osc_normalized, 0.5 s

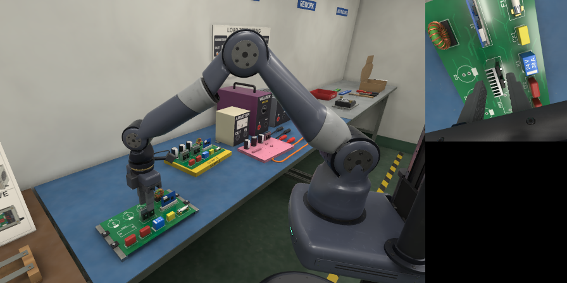R 602 83 71, 1 0 -100, -85 53 -1, 31. Base. Camera 285 620 540, 19 -89 -41, -98 -21 1

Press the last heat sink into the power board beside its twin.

[-0.286, -0.572, 0.181, -0.014, -0.003, -0.014, 0.44, 0.000, 0.000, 0.000]
